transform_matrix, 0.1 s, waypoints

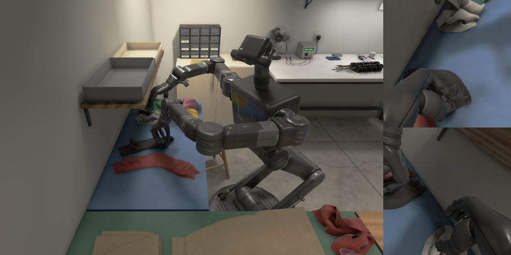R 430 -394 916, 34 7 -94, 92 19 34, 54, tips 15 12 125, 21 81 125, 4 81 125, -12 82 122, -28 83 109. L 453 -190 827, -15 19 -97, -61 76 24, 3, tips 15 -33 125, 22 -50 126, 4 -51 126, -13 -48 122, -28 -49 110. Base. Camera 702 760 1538, -32 -77 -55, -92 39 0
right matrix: -0.203 0.919 0.338 0.430 0.979 0.192 0.065 -0.394 -0.005 0.344 -0.939 0.916; gripper: 0.054; thumb: 0.015 0.012 0.125; index: 0.021 0.081 0.125; middle: 0.004 0.081 0.125; ring: -0.012 0.082 0.122; little: -0.028 0.083 0.109
left matrix: -0.778 -0.610 -0.152 0.453 -0.629 0.755 0.186 -0.190 0.001 0.240 -0.971 0.827; gripper: 0.003; thumb: 0.015 -0.033 0.125; index: 0.022 -0.050 0.126; middle: 0.004 -0.051 0.126; ring: -0.013 -0.048 0.122; little: -0.028 -0.049 0.110
base: 0.000 0.000 0.000

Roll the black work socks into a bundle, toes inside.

right thumb: 0.015 0.011 0.124; index: 0.021 0.080 0.126; little: -0.028 0.084 0.109
left matrix: -0.778 -0.609 -0.154 0.451 -0.629 0.755 0.186 -0.189 0.003 0.242 -0.970 0.827; gripper: 0.000; thumb: 0.016 -0.054 0.119; index: 0.021 -0.041 0.122; middle: 0.004 -0.045 0.123
